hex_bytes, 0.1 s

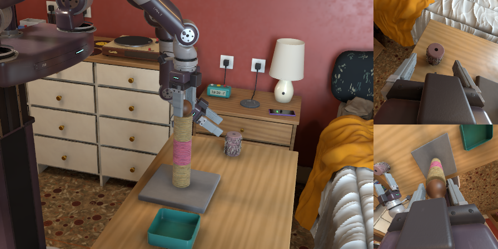R 11 496 1204, 1 100 0, -50 1 -86, 58. L 139 667 1466, 82 57 -5, -6 0 -100, 94. Base. Camera 776, 2 41 91, 100 -4 0

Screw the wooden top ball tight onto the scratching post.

8008018008117F9515634800800800800800800000800800800
